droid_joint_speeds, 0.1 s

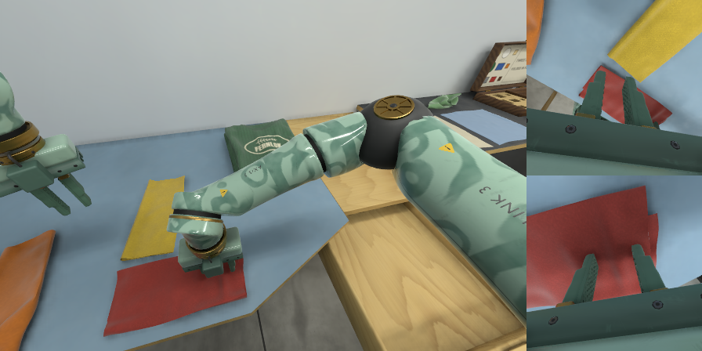R joints 109 -7 -112 99 -109 79 70, 365 84 845, 1 -1 -100, 19 -98 1, 42. L joints 96 70 -68 117 146 -134 -46, 432 339 1012, 0 -1 -100, 60 -80 1, 22. Torso joints 260. Base. Head -3 43. Camera 182 -4 1299, 73 -4 -68, -5 -100 0

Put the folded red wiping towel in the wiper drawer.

[0.01, -0.13, 0.05, -0.14, 0.05, 0.05, -0.04, 0.61, -0.01, 0.00, 0.00, 0.00, 0.00, 0.00, -0.01, 0.80, 0.000, 0.000, 0.000, 0.00, 0.00, 0.00]
